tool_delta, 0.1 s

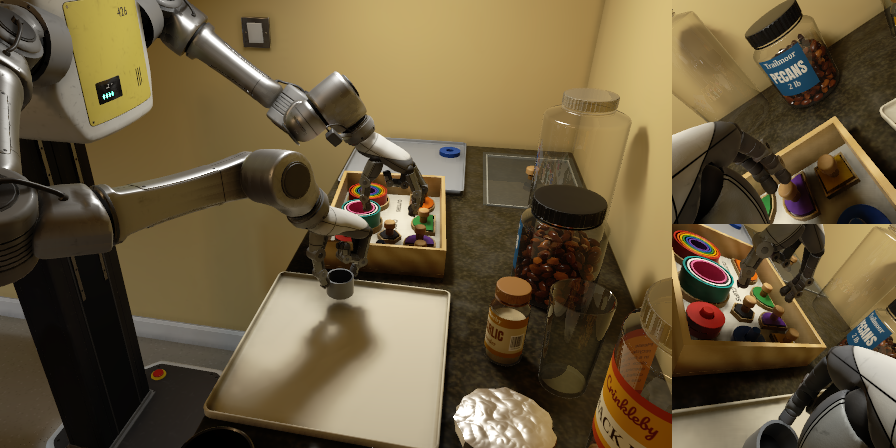R 1 504 755, 0 100 0, 84 0 54, 26, tips 14 20 134, 16 77 135, 7 47 70, -11 45 62. L 98 478 945, -1 100 0, -100 -1 8, 70, tips 12 -8 134, 25 -94 135, 7 -94 135, -11 -43 71. Base. Camera 573, -1 48 88, 100 1 0

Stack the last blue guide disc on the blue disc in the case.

R522519470500500500485t500507499i500494499m500500500r500500501 L450484497500500491499t500499500i500500500m500500500r500500500 B500500500
